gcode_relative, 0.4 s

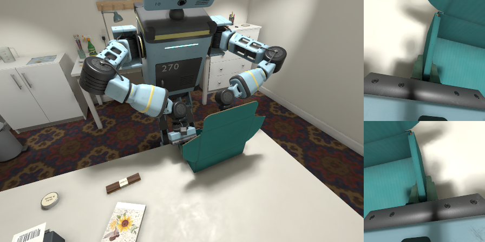R 516 -125 824, 52 1 -86, 7 -100 3, 10. L 503 115 824, 51 3 -86, 6 -100 0, 9. Base. Camera 954 -304 1391, -74 27 -62, 36 93 -2

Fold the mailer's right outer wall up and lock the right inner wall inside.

T1 G91 G1 X0.0 Y0.1 Z-6.0 A-0.2 B-0.1 C0.1 S9.0
T2 G91 G1 X0.0 Y0.0 Z0.0 A0.0 B0.0 C0.0 S6.3
